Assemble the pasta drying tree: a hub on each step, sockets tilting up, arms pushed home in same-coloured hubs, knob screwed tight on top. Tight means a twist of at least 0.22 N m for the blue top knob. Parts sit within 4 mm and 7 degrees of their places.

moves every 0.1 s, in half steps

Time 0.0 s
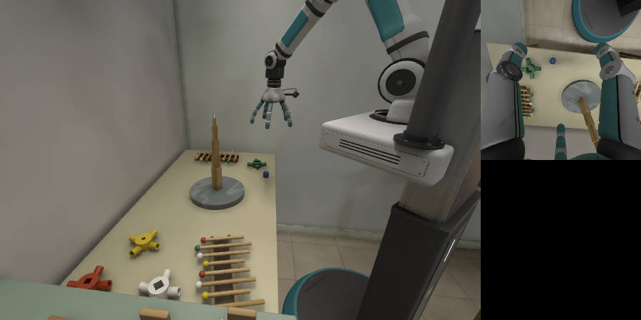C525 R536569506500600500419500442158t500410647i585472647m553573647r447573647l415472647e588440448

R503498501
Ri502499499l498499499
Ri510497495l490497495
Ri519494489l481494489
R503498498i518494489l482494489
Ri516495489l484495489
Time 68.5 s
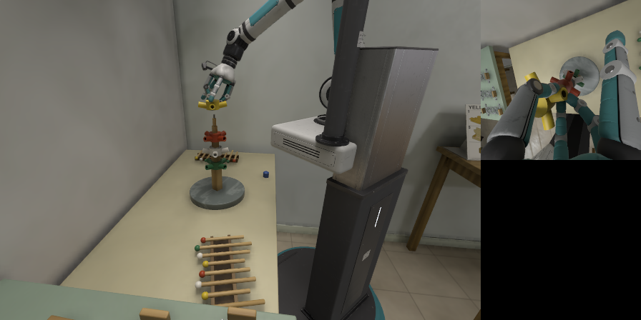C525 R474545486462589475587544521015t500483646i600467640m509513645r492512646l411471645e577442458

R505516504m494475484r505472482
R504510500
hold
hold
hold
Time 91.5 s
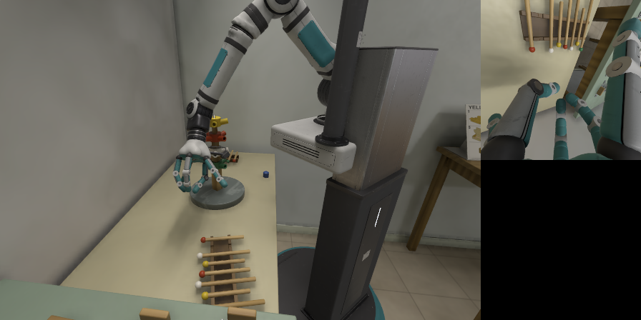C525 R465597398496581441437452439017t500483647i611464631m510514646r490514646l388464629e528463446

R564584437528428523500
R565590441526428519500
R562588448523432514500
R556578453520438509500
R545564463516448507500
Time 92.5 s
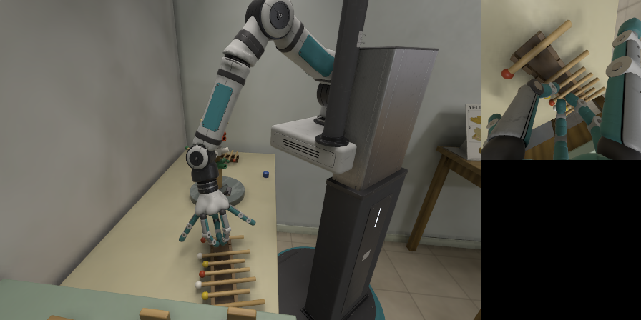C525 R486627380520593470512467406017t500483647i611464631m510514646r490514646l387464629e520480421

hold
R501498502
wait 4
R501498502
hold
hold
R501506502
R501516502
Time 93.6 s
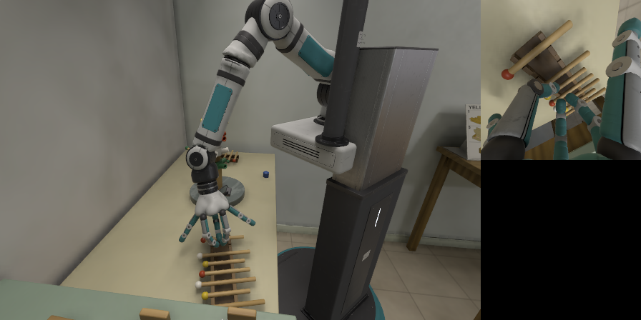C525 R486628380520593470512467406017t500483647i611464631m510514646r490514646l387464629e520481421

R503530501
R503540501
R503544501
R501538502
R501526502
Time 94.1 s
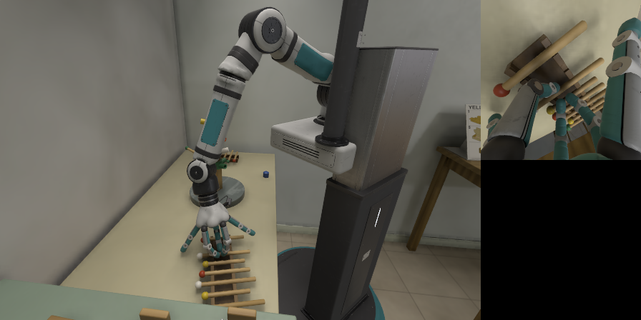C525 R486638380520593470512467406017t500483647i611464631m510514646r490514646l387464629e516488419

R501516502t500502499m500499500r501499500
Rt500506499m498497500r503496500
Rt500505500
Rt500504500m497496500r503496500
R503500501t500499500m499498500r500500499
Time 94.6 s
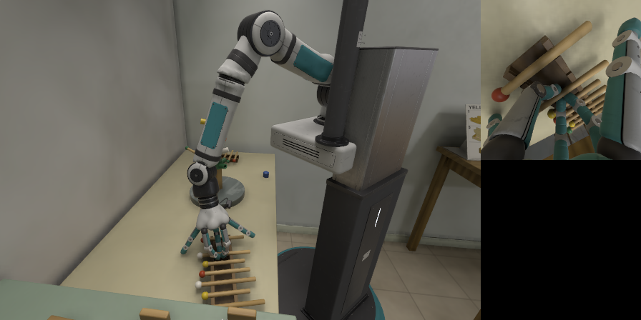C525 R486640380520593470512467406011t500487647i611464631m508512647r492512647l387464629e515490419

Rt500512492i500500499m494491494r507490493l502501502
Rt500524483i498501502m488483486r513481485l505502505
Rt500532474i495502504m483477478r517475478l506502505
Rt500530476i494502505m484478480l506502505
R501496502i494502505m485478480l506502505
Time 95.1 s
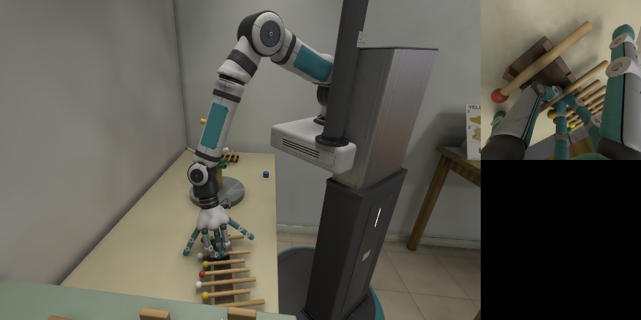C525 R486640380520593470512467406006t500490645i606466635m506510645r494510646l393466634e515490419

R501488502i494502505l506502505
R501478502l506502505
R499464503
R496450505499500503500
R482446516494498506500
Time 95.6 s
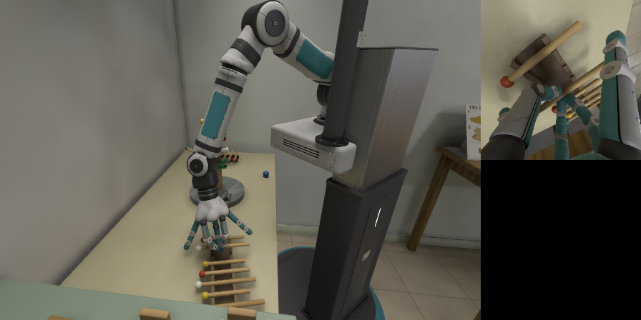C525 R485631381518593469513467407006t500490645i600468640m506510645r494510646l400468640e518484421

R464448529490498511500
R443446545484496517500
R427440557480494522500
R420436569480494524500t500528477m486477480r514476479
R416436573480494524500
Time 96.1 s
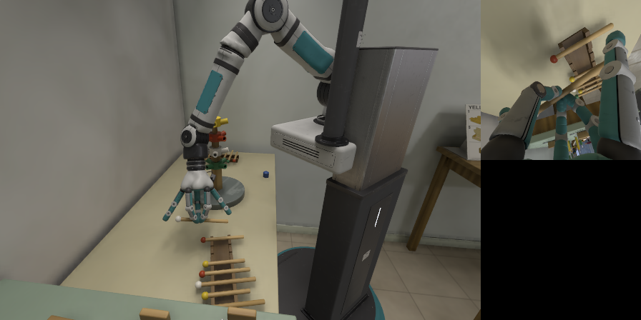C525 R467616395504589455524456414006t500490645i600468640m506510645r494510645l400468640e519475435

R415440579482492521500
R416444585484492517500
R421450592489490512500
R423454595491490508500
R426460600493490504500
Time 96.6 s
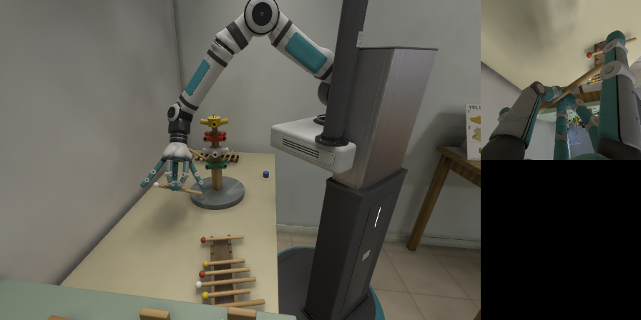C525 R444602418498583445537449422006t500490645i600468640m506510645r494510645l400468640e517475452

R432462606497490502500
R441464610497494499500
R452464608498500497500
R467464606499506494500r513475480
R482466603499508491500
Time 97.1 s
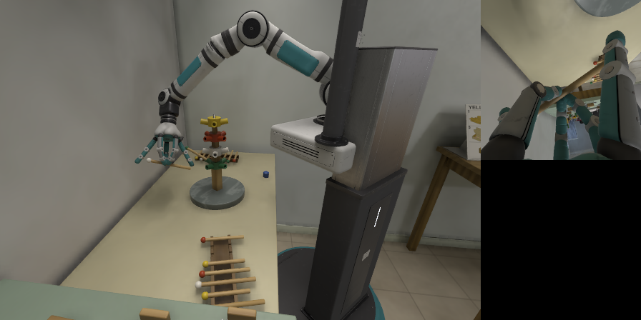C525 R431593447501582443536446424006t500490645i600468640m506510645r494510645l400468640e513482466

R495466602501512490500
R504468597503516489500
R508470585501516490500
R510476569501514490500
R520488547500510493500
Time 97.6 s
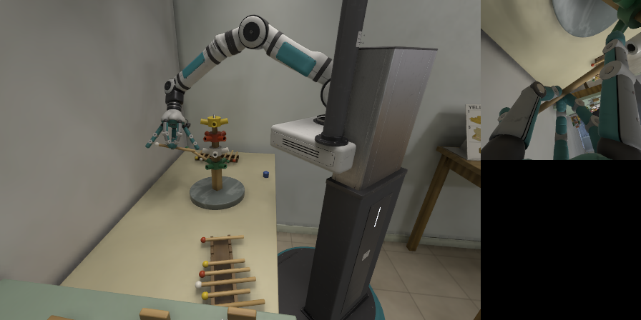C525 R432586470502582443520444420006t500490645i600468640m506510645r494510645l400468640e514484477

R527494528
R529498513
R524500504502500499500
R513500499
Rm487476480r513475480
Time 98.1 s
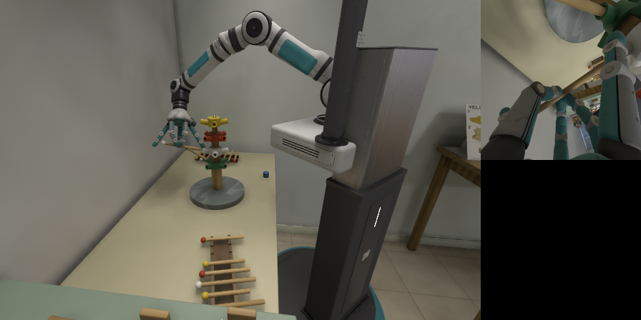C525 R437586473502582443519444419006t500490645i600468640m506510645r494510645l400468640e517481478

hold
R503498501
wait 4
R503498498
hold
hold
Rr512474480
hold
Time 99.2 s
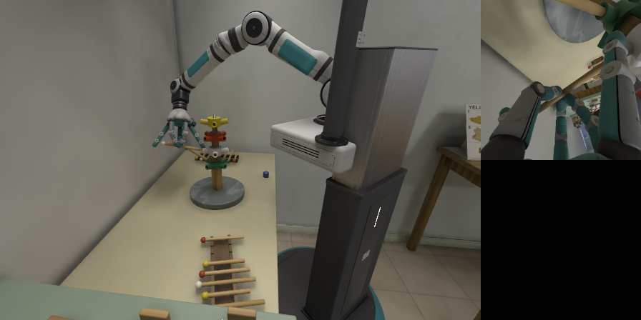C525 R437586473502582443519444419006t500489645i600468640m506509645r494510646l400468640e517481478

hold
R509498499
R515500498
R515502498
R512500500
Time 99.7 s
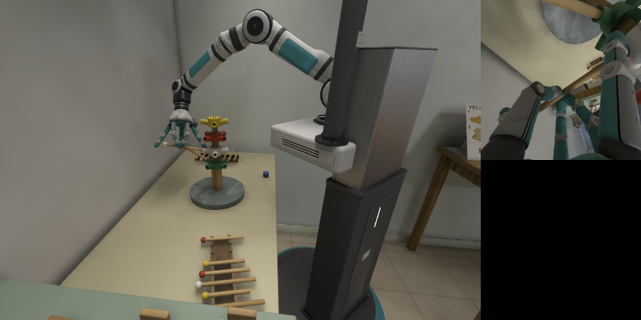C525 R438587473502583444519444419006t500489645i600468640m506509645r494510646l400468640e518480478

R510498501
R512498500
R513500499
R513500499
R513500499
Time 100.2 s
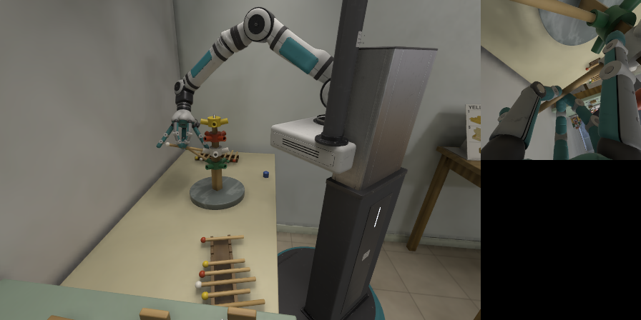C525 R441587473502582443519444419006t500489645i600468640m506509645r494510646l400468640e519478478

R512500500
hold
R504498500
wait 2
R512498500
R519500500m488476479r511474479
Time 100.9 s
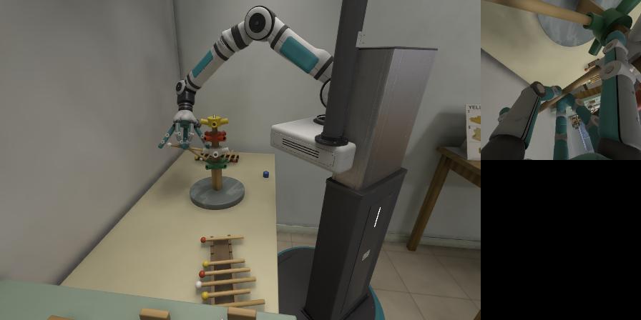C525 R443588473502582444519444419006t500489645i600468640m506509645r494510646l400468640e520477478

R524502501
R522502501
R516500499
hold
R509500499t500528478m489476481
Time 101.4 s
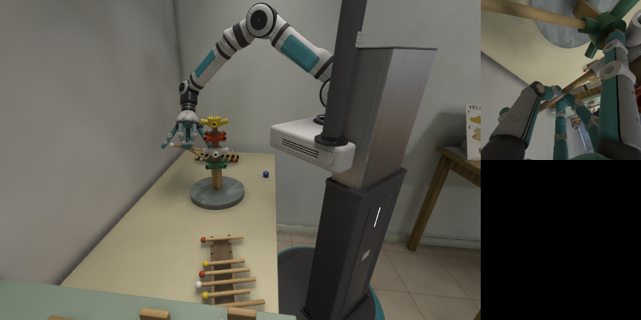C525 R445588473502583444519444419006t500489645i600468640m506509645r493509646l400468640e521475478

R504500500
R500498500
R497498499
hold
hold
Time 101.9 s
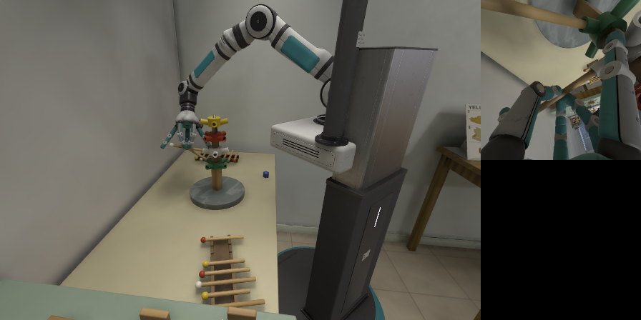C525 R445588473502582444519444419006t500489645i600468640m506509645r493509645l400468640e521476478

hold
R509498499500498500500t499529477
R518498498
R516498499
R514502500500500500500
R510500501
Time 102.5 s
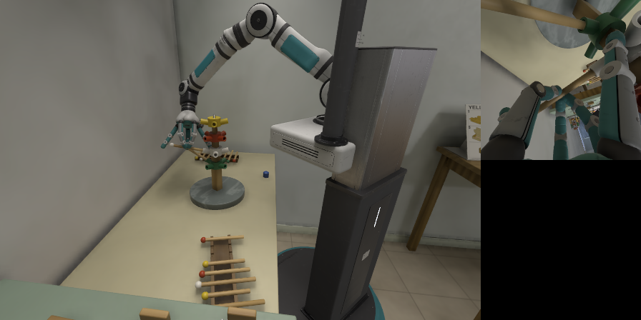C525 R445588473502583444520444419006t500489645i600468640m506509645r493509645l400468640e521475478

R504498500
R499498498
R496498498
R496498498
hold
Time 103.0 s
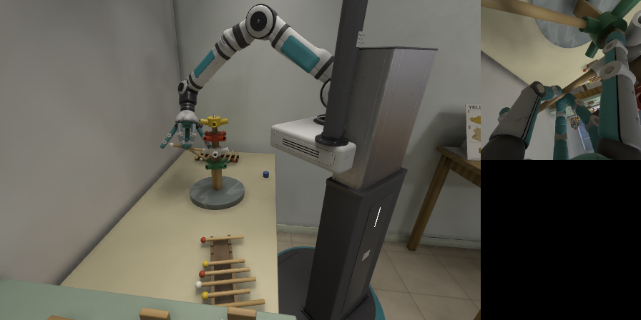C525 R445588473502583444520444419006t500489645i600468640m506509645r493509645l400468640e521476478

hold
hold
Rt500516490m494487491r506486491
Rt500501500m499500500r500499500
Rt500499500m500501500r499500500
Rr499501500
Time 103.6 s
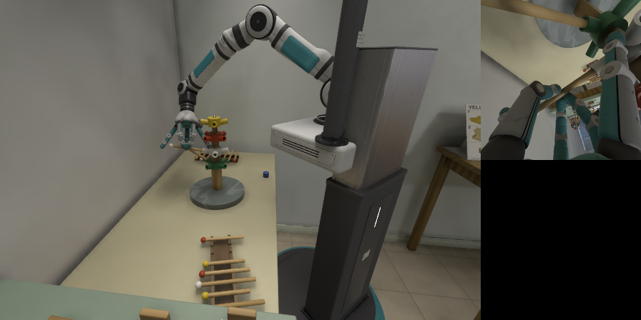C525 R445588473502583444520444419009t500487647i600468640m507510646r493510646l400468640e520476478

R502496499t500500499m500500499
Rt500500499m500500499r499500499
Rt500500499m501501499r499501499
hold
Rt500500499
hold
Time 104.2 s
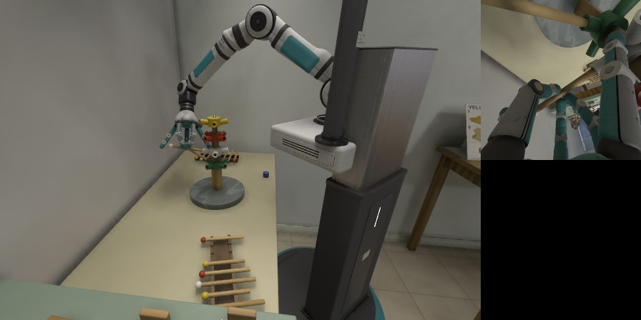C525 R444588472502583444520444419012t500486645i600468640m508512645r492512645l400468640e520476478

Ri502499499l498499499
R501494502t500499501i507498495m501501501r499501501l494498495
R499486506t500498501i509497493l492497493
R491476512m501502501l493498494
R483464518t500498501i504499496m501502501r499502501l493498495
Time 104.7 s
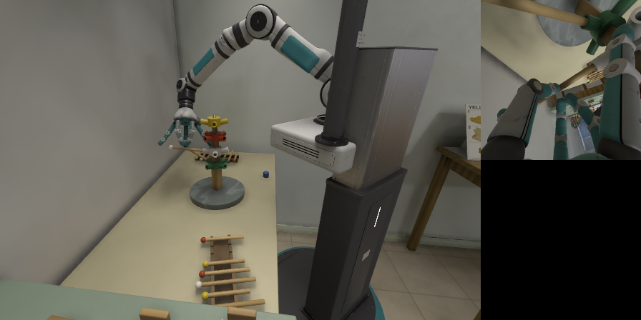C525 R443585474502583444520444419015t500484646i607465635m509512646r491513646l397467638e521476479

R478462514501496502500t500497501i504499496m502503501r498503501l494498495
R480466503503490505500i504499497l490496491
R488472484505482508500i508497493l495498495
R495478465507474515500l496498496
R498484447510462520500i503499497
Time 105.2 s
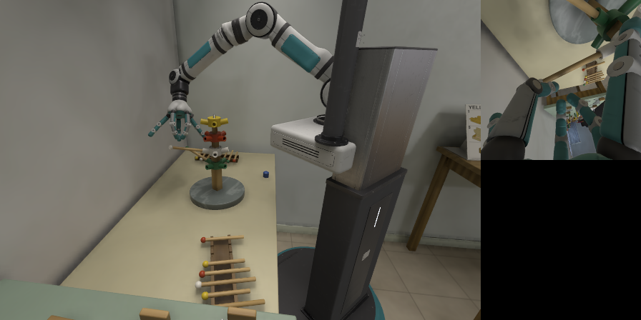C525 R438578471504585448537450422021t500481647i612464630m511515647r489516647l389464630e521475476

R499484434514452522500t500501500r500499500
R501484426513448520500t500502499m500499499r501498499
R504486422512452516500t500506497i500500499m497496498r503495497l501501501
R510492414512462509500t500501500i502499498m499499500r501499500l499500499
R520500403513474502500t500503499i502499498m499498499r502498499l500501500
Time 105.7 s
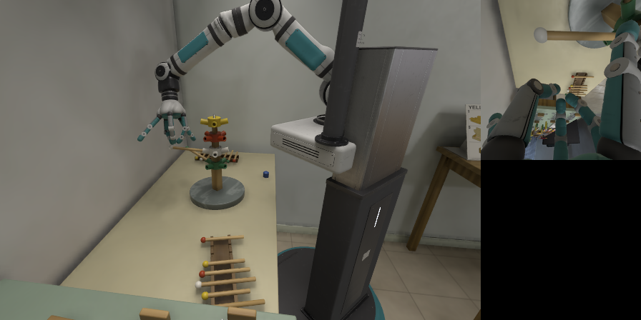C525 R439575450511592462572466440015t500484646i610464632m509513646r491513646l388464630e522470463

R532510393513494494500t500506497i500500499m497496497r503495497l504501504
R542520386514516484500t500499501i503499497m500500501r499501501l499500499
R551530388514538477500
R554538393515552472500i503499498
R559544398515556472500i504499496m501501501l498499498
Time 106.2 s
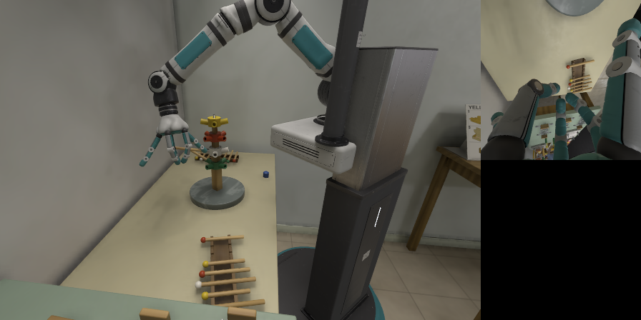C525 R451583421520593470546464419017t500484647i611464631m510513647r490513647l390465632e524468449

R561550401516554473500i502499498l498499498
R561556405517546478500
R561560408518536484500l496499497
R563566412519526488500
R563570416516516492500l498499498
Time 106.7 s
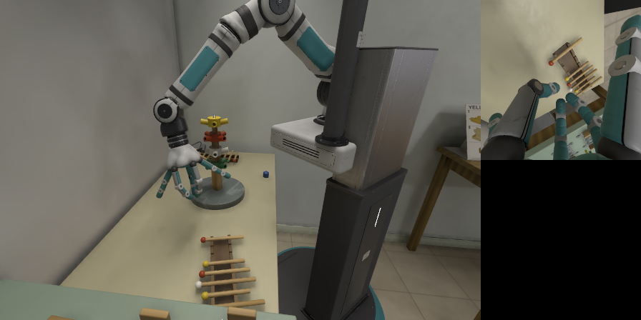C525 R467600396526594478510475404017t500483647i613463629m510513647r490514647l388464630e523471434

R561574420517508497500
R560578423516500499500
R557576429514496500500
R552570437513494502500
R543556448510496501500
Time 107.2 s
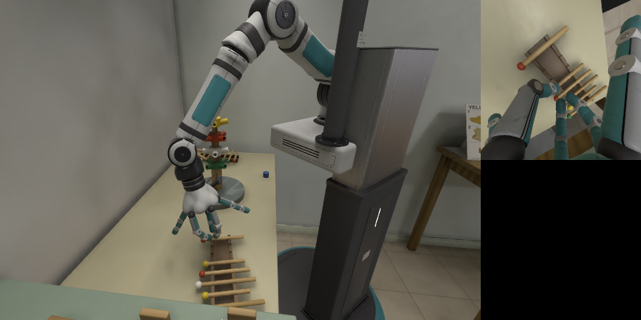C525 R482620377526596492511489401017t500483647i613463629m510513647r490514647l387463629e522480417

R536546459510496501500
R525532472
R517520482503498501500
R509508492
R503502498
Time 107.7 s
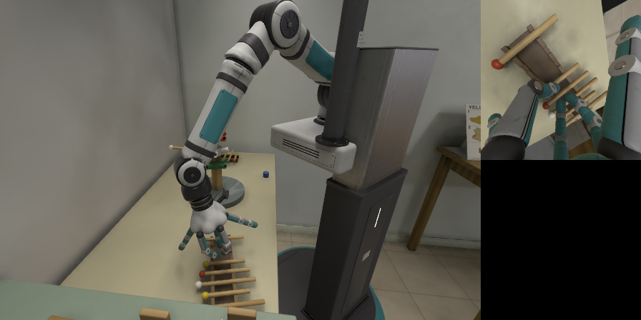C525 R487627371526596497513493401017t500483647i613463629m510513647r490514647l387463629e523486410

R500498500500500500500
hold
R501498502
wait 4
R499498503
hold
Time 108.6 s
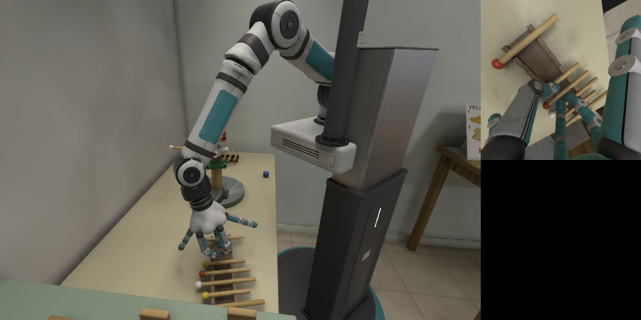C525 R487627372526596497513493401017t500483647i613463629m510513647r490514647l387463629e523486409

hold
R501500502
R501506502
R501514502
R501530502
R501542502
